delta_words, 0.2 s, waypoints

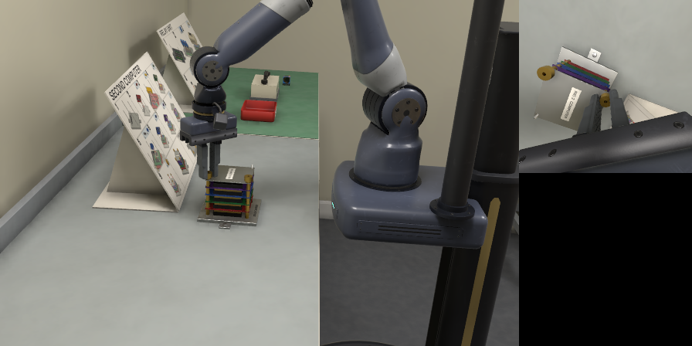R -87 496 1200, 0 100 0, -80 0 -60, 15. Base. Camera 605, 2 38 92, 100 -4 0

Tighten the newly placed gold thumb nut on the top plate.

R left 2 cw 51 close 7 B500499500
